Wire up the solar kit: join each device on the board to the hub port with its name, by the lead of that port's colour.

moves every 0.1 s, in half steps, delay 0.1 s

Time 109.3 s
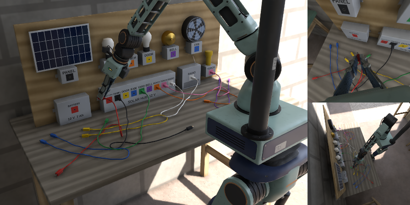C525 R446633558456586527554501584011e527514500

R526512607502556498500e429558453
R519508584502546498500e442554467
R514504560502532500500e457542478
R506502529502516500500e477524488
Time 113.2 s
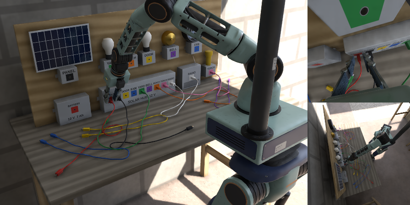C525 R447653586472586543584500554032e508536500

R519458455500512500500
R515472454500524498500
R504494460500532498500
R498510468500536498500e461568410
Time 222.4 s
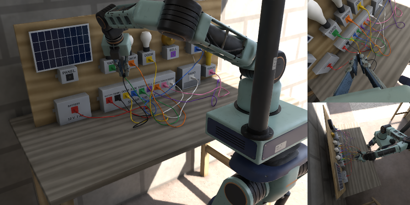C525 R462607553503585552600499496011e514539448

R398476513500460502500e488486543
R398476513500460502500e489486545
R399474515500460502500e486488552
R399476515498462502500e485494556
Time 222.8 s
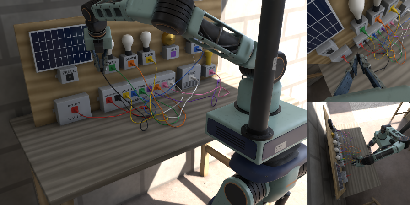C525 R440602555488586550597498525011e511537459

R398476513499462504500e484498560
R402476512501462504500e482500563
R421480512500468502500e486504554
R442486508498476502500
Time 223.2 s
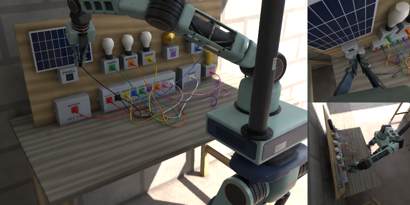C525 R419597558475586545587499550011e506538472

R468494504498488502500
R490496502500496502500
R500500498
R500500498
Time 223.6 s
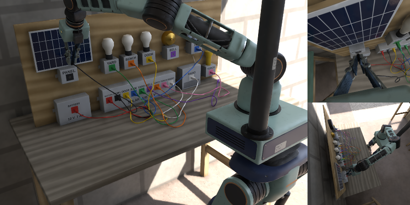C525 R415596558472585543584500555011e506538475

hold
hold
hold
R500520500
R498542500
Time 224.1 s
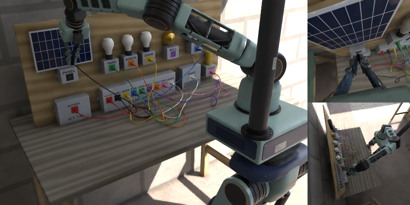C525 R415597558472585544584500554011e505539475

R496558501
R496562499
R498556498
R498544500
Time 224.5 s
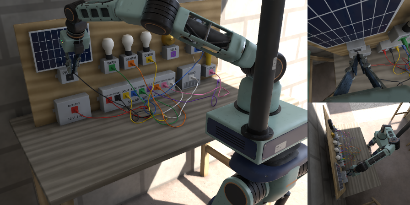C525 R415609558472586543584500554011e503543474

R498528502
R497514507
R496506509
R494502511
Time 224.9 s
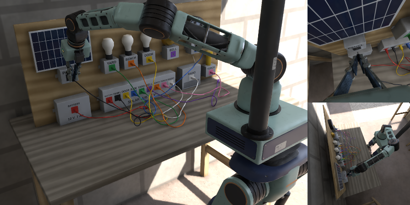C525 R414615559472585544584500554011e502545475

R492500512e494512511
R491500514e493514514
R489500518e493512518
R488498519
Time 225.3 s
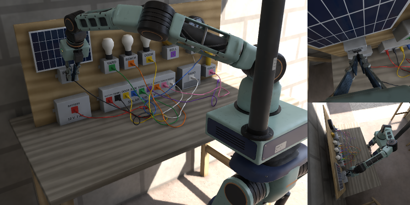C525 R412615561472586544584500554011e501547477

R484498524
R483500526
R485502526
hold
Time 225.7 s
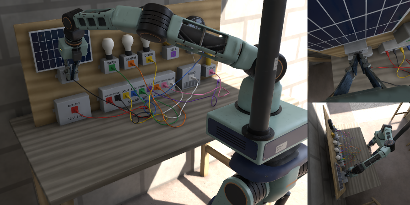C525 R411615563474587542584499554011e500549482

hold
hold
R493500507
R498500500505500503521
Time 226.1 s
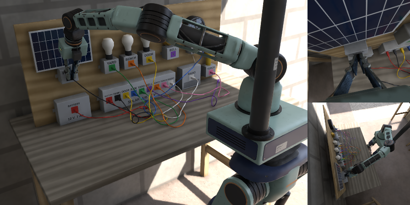C525 R411615563473587542584500554011e500548481

R500500498
hold
hold
hold
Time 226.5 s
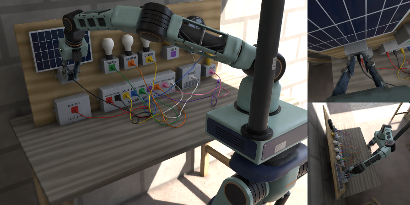C525 R411615563472586544584500554032e500548480

hold
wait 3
R502500498
hold
hold
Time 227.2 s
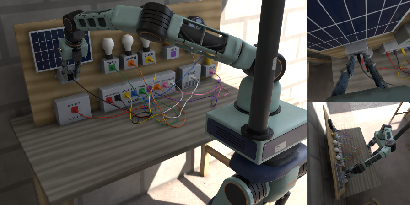C525 R411615563472585544584500554032e500548479

hold
R512482487
R527462474498500500500
R555456470498504500500
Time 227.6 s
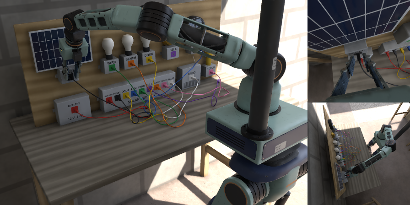C525 R413612561472586544584500554032e503543476

R582466479497508496500e537448450
R595484503495512495500e532458467
R599500525493516495500e526464489
R600510539493516495500e521470502
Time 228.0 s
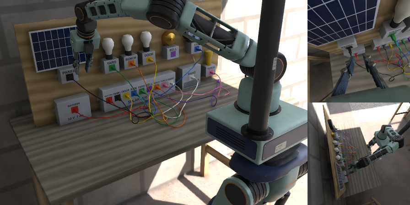C525 R430606559476587543587500549032e510533468

R598512541493516495497
R596512542493516495500
R596512542493516495500
R598512541493516497500e514478518
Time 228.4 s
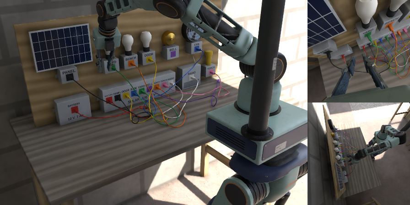C525 R452609569483590541592500538029e515526471

R598510539493516497500
R596510542493516497500
R596512542493516495500
R596512540493516495500e508488531
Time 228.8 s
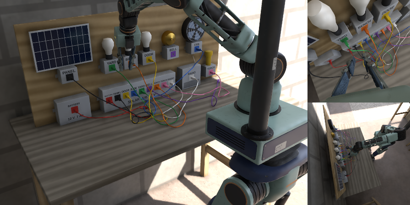C525 R473611578489592538596501527029e518521477

R596510540493516497497e508488531
R596510540494516499500e510488537
R596510542494516499500e510488541
R596512542493516497500e509492545
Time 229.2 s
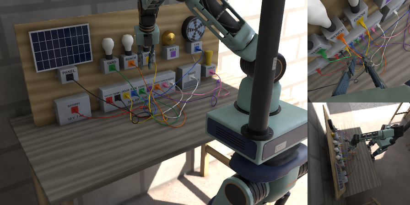C525 R494613587494594534599501515026e521518485

R596512540491514498500e510494549
R594510540492514500500
R596510542494516499500
R596510540494516499500
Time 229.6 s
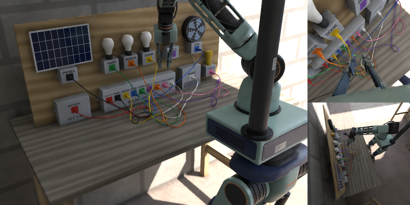C525 R515616597498596528600501504026e523517497

R596510540494516499497
R596510542494516499500e508508562
R596512542494516499500e509514565
R594516540494516499500e514514569
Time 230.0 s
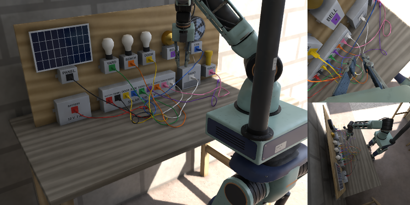C525 R536618606501597523600500492023e526518511

R594518540494514499500e519516572
R589532537494514501500e519522574
R581550535494514501500e517530574
R567568529496510501500e514538571
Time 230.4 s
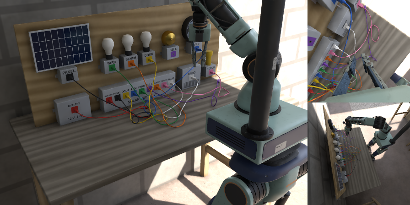C525 R556624615503598518598500481023e530523527

R554582524498508500500
R544592517498508500500
R536592515498506500500
R525574511500504500500
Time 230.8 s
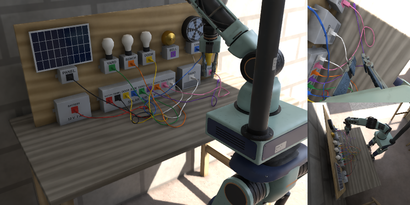C525 R568643620504599514597500475023e533533541

R518552507
R509526502
R504510501e495510505
R500502500e494506499
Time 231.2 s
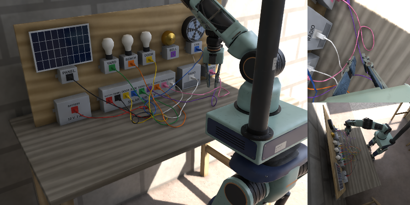C525 R571653621504599514596500473023e534536546

hold
R500498500500502500500
hold
hold
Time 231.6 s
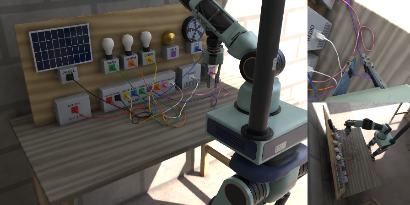C525 R571653621504599514596500473023e533537545

hold
R504520499
R506538499500498500500
R505548497
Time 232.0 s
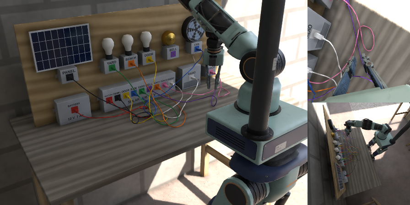C525 R572657621504599514596500473023e534539547

R505548497500498500500
R504542497
R502534500
R500524500
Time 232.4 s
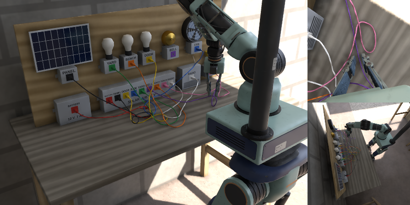C525 R573666621504599514597500474023e535543551

R500516500
R498510500
hold
hold
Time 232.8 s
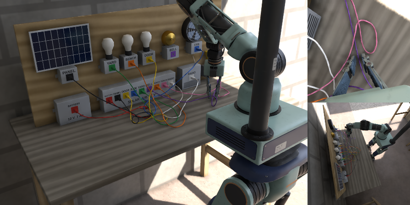C525 R573668621504599514597500474023e535544552

R500506500500500500490
R500506500500500500490
R500506500500500500490
R498504500500500500485
hold
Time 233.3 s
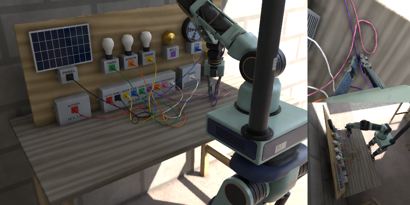C525 R573668621504599514597500474011e535544552

hold
hold
hold
hold
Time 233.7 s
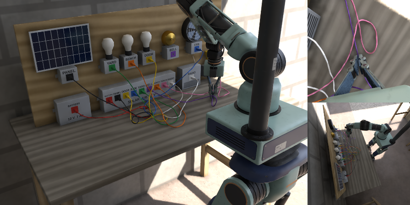C525 R573668621504599514597500474002e535544552

hold
R494484481e491482484
R490466459e485462464
R484460440e484450452
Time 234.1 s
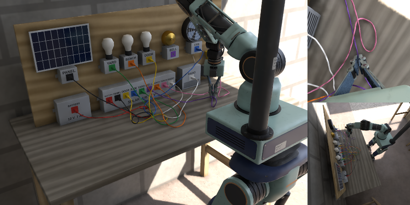C525 R571665617504599515597500474002e534540548

R481470426500500500500e485450448
R479484418e487452447
R478492415e492458451
R479496417e494462452
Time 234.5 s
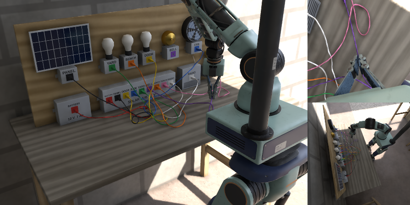C525 R567660600504599515597500474002e532529536

R478498415e496464452
R478500415496500501500e499468457
R478502415492500502500e500474461
R479506417490500502500e499480467
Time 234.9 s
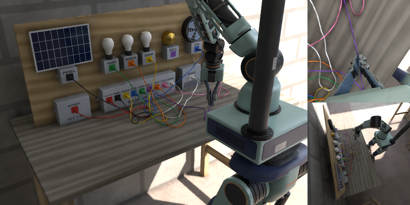C525 R564660583504599514597500474002e532522529

R479510417488500502500e497486474
R483516426488500502500e497494486
R485524436490500502500e497500496
R487526447493498504500e497506505
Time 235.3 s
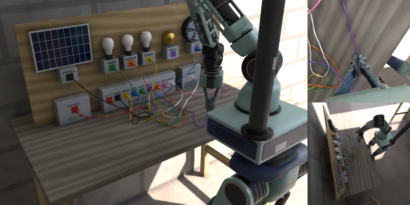C525 R559664564502600506597500474002e531519522

R490524459495500503500e497508507
R495514476496500501500e499506506
R498504492
hold
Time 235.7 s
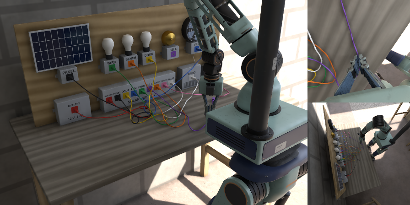C525 R558667558501600503597500474002e531520523

R500502500
hold
R500500500
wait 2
R500500500500500500529
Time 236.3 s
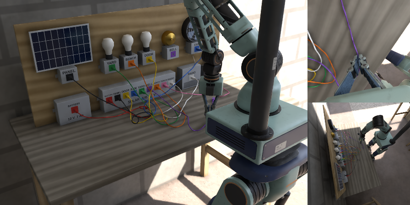C525 R558667558501600503597500474002e531520523

hold
hold
hold
hold
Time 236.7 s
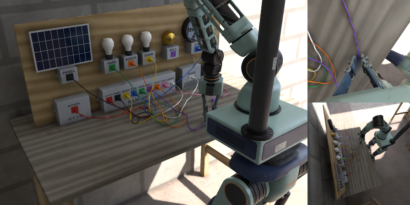C525 R558667558501600503597500474028e531520523

hold
R500488500
R500466500
R504446511502500500500
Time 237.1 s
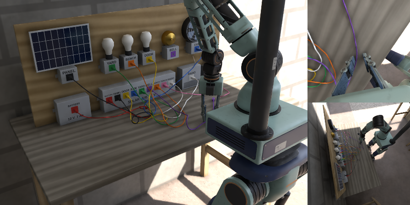C525 R558665559501600503597500474032e532517521

R511438534508502498500
R518446560515502495500
R526468578521502494500
R531482590525502493500e505504515
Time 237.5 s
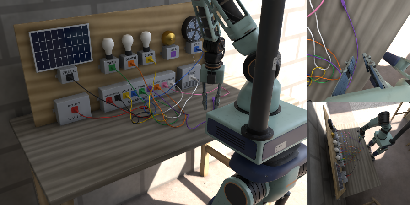C525 R561653568503599511596500473032e536512515

R532486596525502491500e505508524
R531486594525502491500e514504528
R531486592525502493500e525500532
R531484592527502492500e538496535
